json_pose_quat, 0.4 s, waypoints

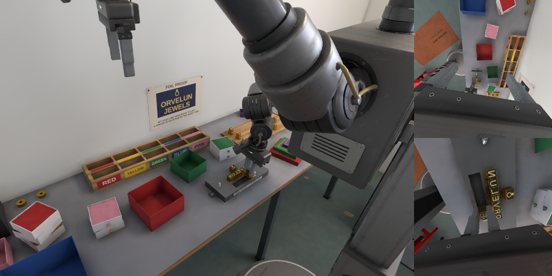R 326 3 63, 10 -1 -99, 99 -8 10, 17. L 447 402 527, 0 0 -100, 96 -27 0, 110. Base. Camera -70 665 703, 57 -60 -55, -70 -71 4
{"right": {"position": [0.326, 0.003, 0.063], "rotation": [0.038, 0.732, 0.679, 0.034], "gripper": 0.017}, "left": {"position": [0.447, 0.402, 0.527], "rotation": [0.001, 0.797, 0.604, 0.000], "gripper": 0.110}, "base": [0.000, 0.000, 0.000]}

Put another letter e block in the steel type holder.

{"right": {"position": [0.327, 0.003, 0.058], "gripper": 0.000}}
